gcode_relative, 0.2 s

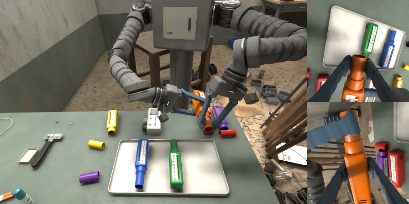R 540 199 186, -34 86 -37, 11 -36 -93, 38. L 621 228 184, 27 -28 -92, 34 -87 37, 28. Camera 1073 225 609, -74 -31 -60, -35 94 -6

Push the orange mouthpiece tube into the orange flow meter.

T1 G91 G1 X0.0 Y0.0 Z0.0 A0.0 B0.0 C0.0 S24.7
T2 G91 G1 X7.5 Y2.6 Z-0.4 A0.0 B0.0 C0.0 S14.9
